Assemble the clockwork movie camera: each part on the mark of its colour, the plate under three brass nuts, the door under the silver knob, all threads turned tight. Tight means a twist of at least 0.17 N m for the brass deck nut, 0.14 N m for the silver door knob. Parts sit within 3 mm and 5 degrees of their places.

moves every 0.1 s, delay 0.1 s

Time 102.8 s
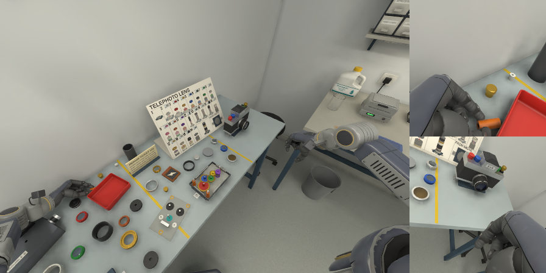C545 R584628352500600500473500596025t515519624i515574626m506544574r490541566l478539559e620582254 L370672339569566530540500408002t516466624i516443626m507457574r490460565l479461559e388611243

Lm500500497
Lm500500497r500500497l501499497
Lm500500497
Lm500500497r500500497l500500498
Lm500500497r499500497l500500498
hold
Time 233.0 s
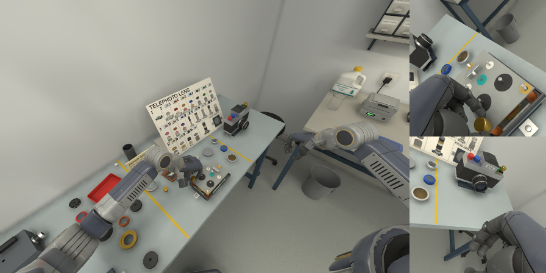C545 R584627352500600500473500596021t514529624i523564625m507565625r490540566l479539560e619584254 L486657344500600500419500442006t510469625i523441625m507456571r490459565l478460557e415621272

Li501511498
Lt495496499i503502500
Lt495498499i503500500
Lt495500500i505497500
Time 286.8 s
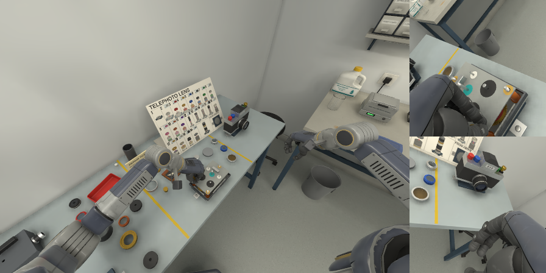C545 R584627352500600500473500596021t514529624i523564625m507565625r490540566l479539560e619584254 L488657340500600499407500462000t513461625i517450625m506457574r490460566l479461559e416619274

L499500499500504500500
L499499499500504499500
L499499499500504499500
L499500499500504500500
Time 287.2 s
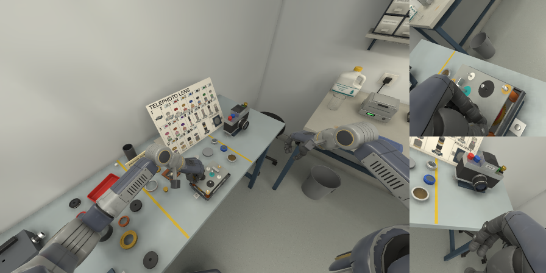C545 R584627352500600500473500596021t514529624i523564625m507565625r490540566l479539560e619584254 L488657340500600499406500467000t514461625i517450625m506457574r490460566l479461559e415619275

L499500499500504500500
L500499499500504500500
L499499499500503500500
L499500500500503500500
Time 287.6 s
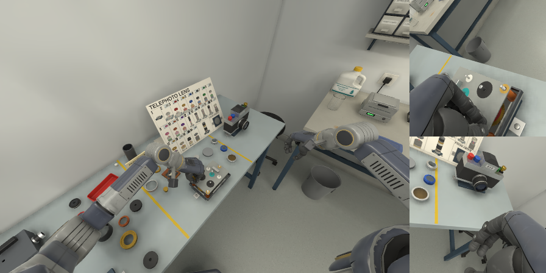C545 R584627352500600500473500596021t514529624i523564625m507565625r490540566l479539560e619584254 L488657340500600499404500473000t514461625i517450625m506457574r490460566l479461559e416618276

L499500500500504500500
L499499499500504500500
L499499499500503500500
hold
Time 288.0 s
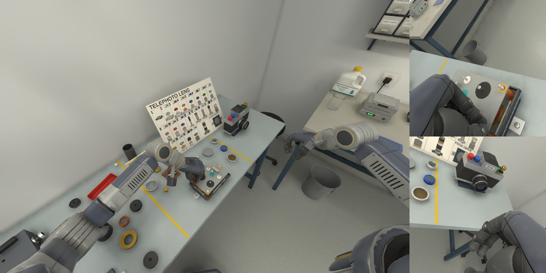C545 R584627352500600500473500596021t514529624i523564625m507565625r490540566l479539560e619584254 L488657340500600499402500478000t514461625i517450625m506457574r490460566l479461559e416617278

hold
hold
Lt501501500i499494502
Lt501511500i498483502
Lt500518499i498478500
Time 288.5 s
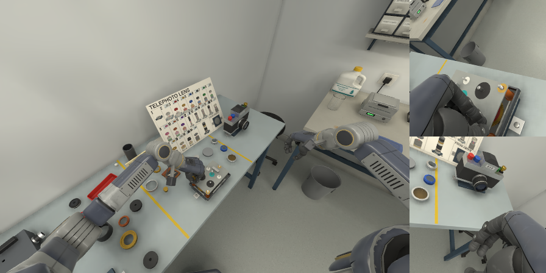C545 R584627352500600500473500596021t514529624i523564625m507565625r490540566l479539560e619584254 L488657340500600499402500479000t515463625i516446626m506457574r490460566l479461559e416617278

Lt500518499i499481499
Lt500510499i500488498
Li500495499
hold
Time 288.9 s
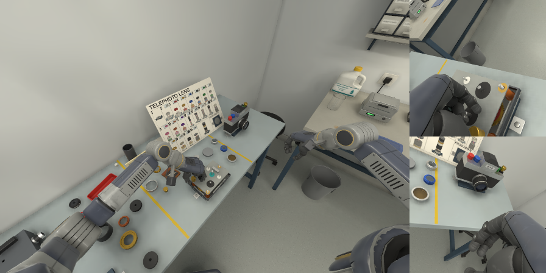C545 R584627352500600500473500596021t514529624i523564625m507565625r490540566l479539560e619584254 L488657340500600499402500479023t515480624i515427626m506457574r490460566l479461559e416617278

hold
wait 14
L499499499501493500500
L499499499501486500500
L499500498500484500500
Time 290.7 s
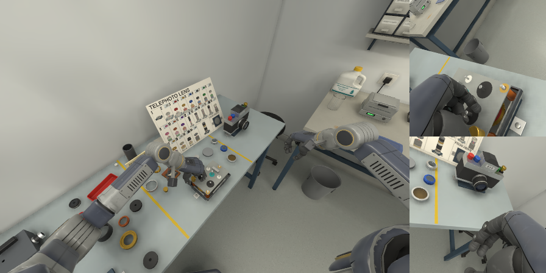C545 R584628352500600500473500596021t514529624i523564625m507565625r490540566l479539560e619583254 L488657340500600499405500469023t515480624i515427625m506457574r490460566l479461559e416619275

L499500498500484500500
L500499499500484500500
L500499500500484500500
L499499499500484500500
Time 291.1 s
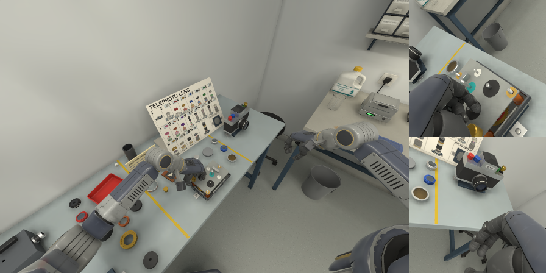C545 R584627352500600500473500596021t514529624i523564625m507565625r490540566l479539560e619584254 L488657340500600499415500447023t515480624i515427625m506457574r490460566l479461559e417622270

L498500499500484500500
L499500499500484500500
L500499499500484500500
L500499498500485501500e504504495
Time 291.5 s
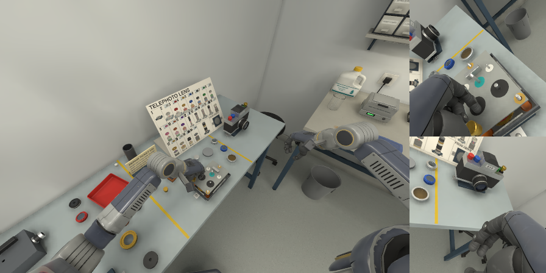C545 R584627352500600500473500596021t514529624i523564625m507565625r490540566l479539560e619584254 L488657340501600499431500427023t515480624i515427625m506457574r490460566l479461559e420626266

L499500498500486501500
L499500499501491500500
hold
L499499499500499500500
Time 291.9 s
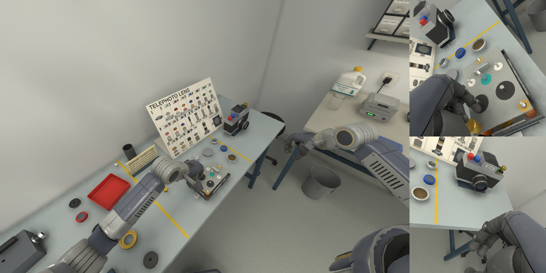C545 R584628352500600500473500596021t514529624i523564625m507565625r490540566l479539560e619584254 L488657340501600499442500419023t515480624i515427625m506457574r490460566l479461559e421627265

hold
hold
Lt500502500i500497500
hold
hold
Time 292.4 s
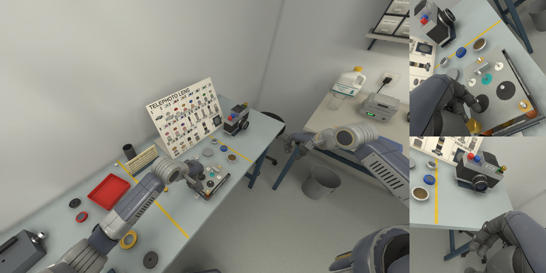C545 R584628352500600500473500596021t514529624i523564625m507565625r490540566l479539560e619584254 L488657340500600499442499418026t515481624i515425625m506457574r490460566l479461559e421627265

hold
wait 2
L499498499
L499491499
L498484499500501500500
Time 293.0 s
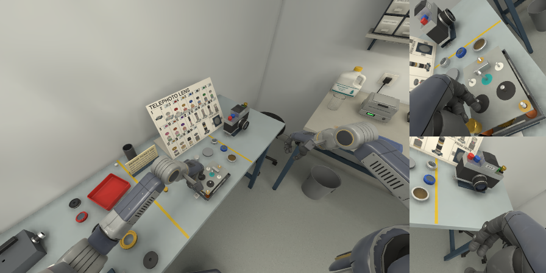C545 R584628352500600500473500596021t514529624i523564625m507565625r490540566l479539560e619584254 L488655340500600499442499418027t515482624i515424625m506457574r490460566l479461559e421626265

L492481498500505500500
L484482498500510500500
L474488498500516500500
L467495497500521500500
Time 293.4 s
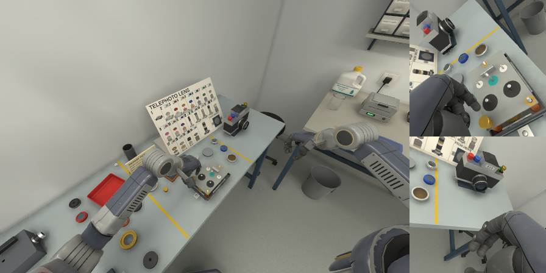C545 R584628352500600500473500596021t514529624i523564625m507565625r490540566l479539560e619584254 L482649340500600499431499428027t515482624i515424625m506457574r490460566l479461559e416624266

L463502497500523500500
L463506497500524500500e480491497
L464511497500524499500e482491499
L466516497500523500500e486492500
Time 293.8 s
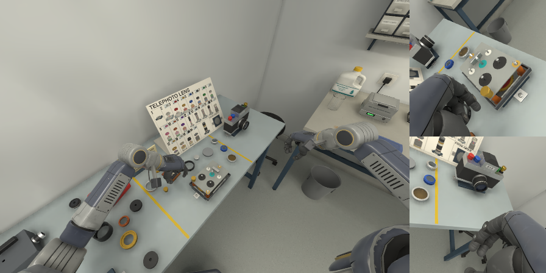C545 R584627352500600500473500596021t514529624i523564625m507565625r490540566l479539560e619584254 L468650339500600499412499453027t515482624i515424625m506457574r490460566l479461559e410622265

L469521497501520500500e491494501
L474523497501517500500
L483524498500511500500
L491521498500506500500
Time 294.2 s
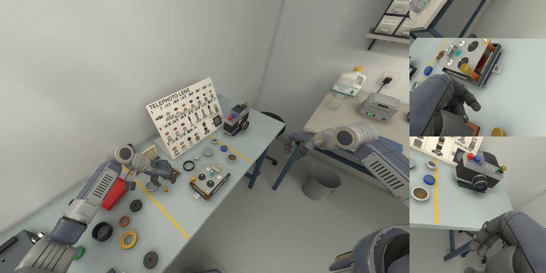C545 R584627352500600500473500596021t514529624i523564625m507565625r490540566l479539560e619584254 L455661338500600500402500480027t515482624i515424625m506457574r490460566l479461559e406619264

L496512499
L499504499
hold
hold
